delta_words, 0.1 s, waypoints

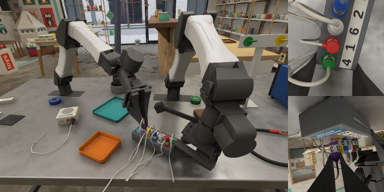R -15 317 416, 39 51 -77, 89 1 46, 13. L 86 358 351, -21 97 16, 59 0 81, 60. Camera 1188, -2 46 89, 100 4 0

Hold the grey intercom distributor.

R left 2 away 1 tipaway 0 close 10 L right 0 tipaway 0 close 10
